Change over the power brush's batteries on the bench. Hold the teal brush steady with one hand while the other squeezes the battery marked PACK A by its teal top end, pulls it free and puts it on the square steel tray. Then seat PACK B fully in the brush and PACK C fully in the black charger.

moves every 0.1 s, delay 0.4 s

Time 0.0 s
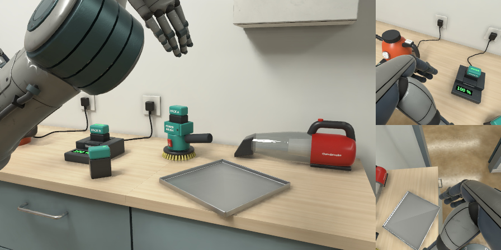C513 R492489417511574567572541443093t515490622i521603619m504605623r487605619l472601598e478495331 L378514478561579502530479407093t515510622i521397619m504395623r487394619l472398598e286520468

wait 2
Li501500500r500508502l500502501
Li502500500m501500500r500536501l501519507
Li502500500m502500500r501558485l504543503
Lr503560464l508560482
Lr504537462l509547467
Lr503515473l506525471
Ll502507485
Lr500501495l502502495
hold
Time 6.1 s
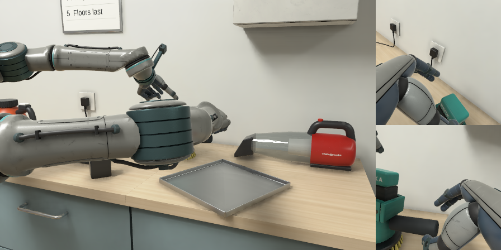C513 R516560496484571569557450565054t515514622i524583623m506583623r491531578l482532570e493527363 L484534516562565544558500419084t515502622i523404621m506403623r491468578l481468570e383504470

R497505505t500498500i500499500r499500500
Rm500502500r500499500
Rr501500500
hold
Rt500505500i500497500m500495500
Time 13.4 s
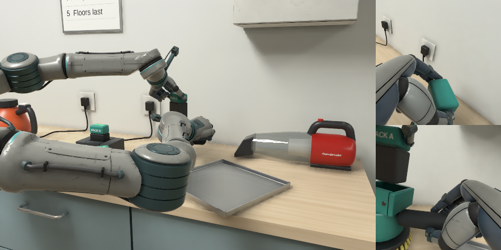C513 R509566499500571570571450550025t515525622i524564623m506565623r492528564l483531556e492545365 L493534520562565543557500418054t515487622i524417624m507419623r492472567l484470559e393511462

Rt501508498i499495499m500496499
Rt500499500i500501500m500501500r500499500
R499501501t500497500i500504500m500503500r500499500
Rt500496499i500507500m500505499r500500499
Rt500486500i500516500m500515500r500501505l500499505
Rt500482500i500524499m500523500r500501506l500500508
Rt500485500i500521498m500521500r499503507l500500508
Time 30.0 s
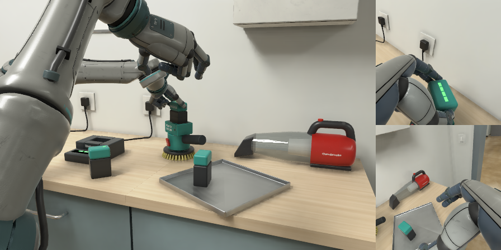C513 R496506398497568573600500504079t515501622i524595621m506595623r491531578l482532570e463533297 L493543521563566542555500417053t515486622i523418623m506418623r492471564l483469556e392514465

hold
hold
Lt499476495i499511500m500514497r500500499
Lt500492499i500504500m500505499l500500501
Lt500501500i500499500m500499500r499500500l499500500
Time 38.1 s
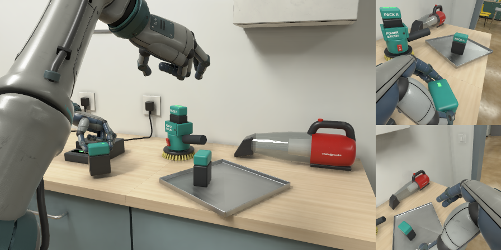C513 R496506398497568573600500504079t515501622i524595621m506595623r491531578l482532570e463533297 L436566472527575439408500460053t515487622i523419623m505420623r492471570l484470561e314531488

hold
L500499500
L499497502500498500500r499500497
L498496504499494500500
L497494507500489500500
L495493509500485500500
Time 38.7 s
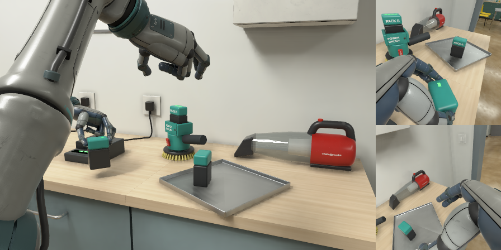C513 R496506398497568573600500504079t515501622i524595621m506595623r491531578l482532570e463533297 L436562472527575439408500460053t514487623i523419623m506419623r492471565l483469557e314529488

L495491510500483500500
L495490511500482500500
L495490512499481500500
L495490512499481500500
L495491511500481500500
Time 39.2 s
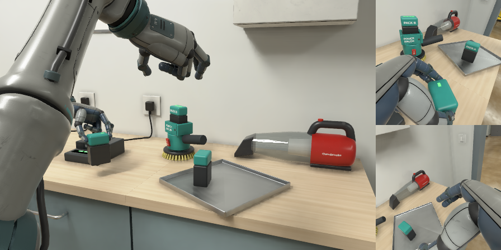C513 R496506398497568573600500504079t515501622i524595621m506595623r491531578l482532570e463533297 L435559476538574445418500443053t514487622i523419623m506419623r492472564l483469556e310528486

L495491510500481501500
L495491510500481501500
L496490511500481500500
L496491511500481500500e504497502
L496493511499481500500e507497503
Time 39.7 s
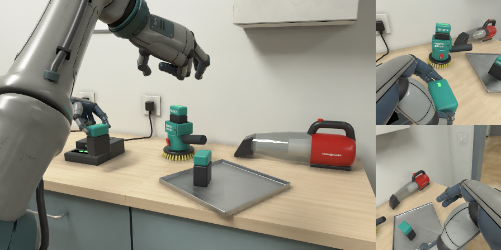C513 R495506398497568573600500504079t515501622i524595621m506595623r491531578l482532570e463533297 L433554483555574461442500418053t514487622i523419623m506419623r492472564l483469556e305525484

L496495511499482500500e509494503
L496495512500482500500e509494504
L496497512500481501500
L496498513500481501500
L496498514500481500500
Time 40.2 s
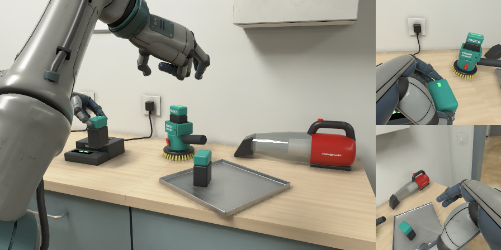C513 R495506398497568573600500504079t515501622i524595621m506595623r491531578l482532570e463533297 L431550490565574483475499403053t514487622i523419623m506419623r492472564l483469556e307523484

L496499513500481500500
L496499513500481501500
L496500513499481501500
L497499514499481500500
L497500513500481501500
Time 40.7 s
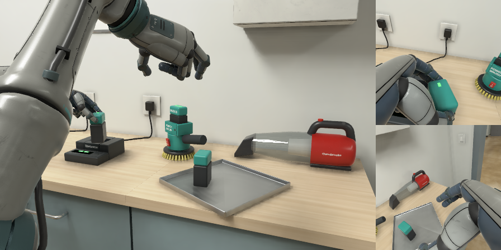C513 R496506398497568573600500504079t515501622i524595621m506595623r491531578l482532570e463533297 L429549498567574506511499401053t514487622i523419623m506419623r492472564l483469556e313519486

L497499514500481501500
L497499514500481500500
L497499513500481500500
L497499513499482501500
L497498514499481501500
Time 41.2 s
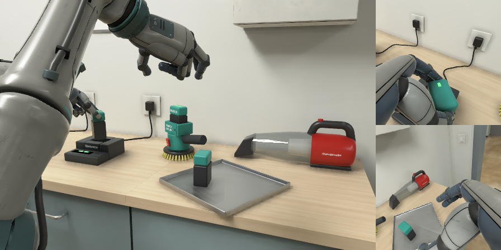C513 R495506398497568573600500504079t515501622i524595621m506595623r491531578l482532570e463533297 L427548507560574529545499411053t514487622i523419623m506419623r492472564l483469556e323512488

L497499514500481500500e523493498
L497499513500481500500
L497500514500482500500
L498500513500482500500
L498502512500484500500
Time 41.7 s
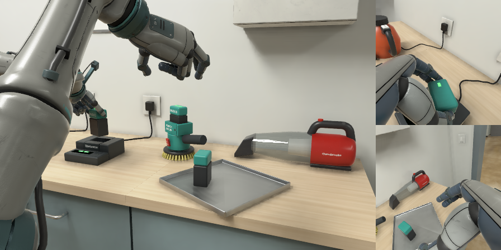C513 R495506398497568573600500504079t515501622i524595621m506595623r491531578l482532570e463533297 L424548516546575548573498432053t514487622i523419623m506419623r492472564l483469556e336505487

L499507508500489500500
L499511505500494500500
L499508502
hold
L500499499500500500500
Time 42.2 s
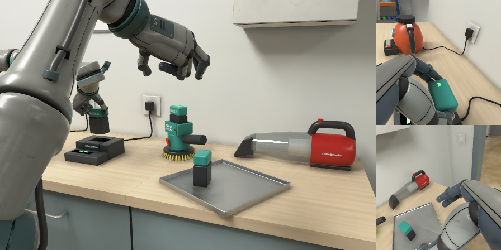C513 R496506398497568573600500504079t515501622i524595621m506595623r491531578l482532570e463533297 L422549523529574560591498459053t514487622i523419623m506419623r492472564l483469556e347502485

hold
L500499499
L500502499501499502500
L500505499501499503500
L501506499
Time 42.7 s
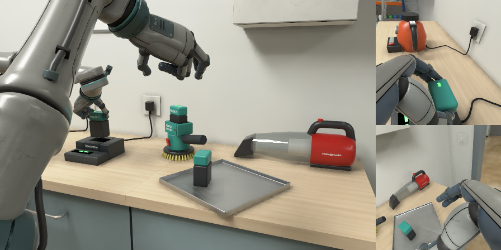C513 R495506398497568573600500504079t515501622i524595621m506595623r491531578l482532570e463533297 L422552524526574561593498462053t514487622i523419623m506419623r492472564l483469556e349504486

L500505499
L499504500
L499504500
L500505500
L500506499
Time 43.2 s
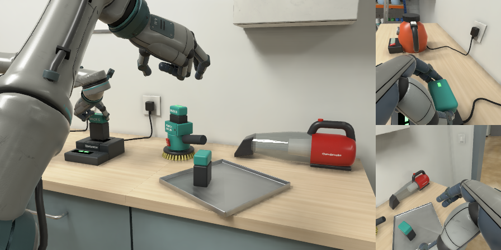C513 R496506398497568573600500504079t515501622i524595621m506595623r491531578l482532570e463533297 L422554524524575562593501463053t514487622i523419623m506419623r492472564l483469556e351504485

L500504499
hold
hold
hold
hold
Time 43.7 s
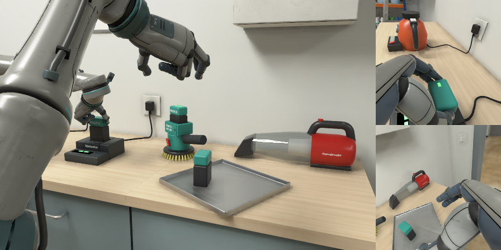C513 R496506398497568573600500504079t515501622i524595621m506595623r491531578l482532570e463533297 L422557524524575562593501463053t514487622i523419623m506419623r492472564l483469556e352505486

L500505500
L500511500
L500513500
L500513499
L500511499
L500509499
L500504500
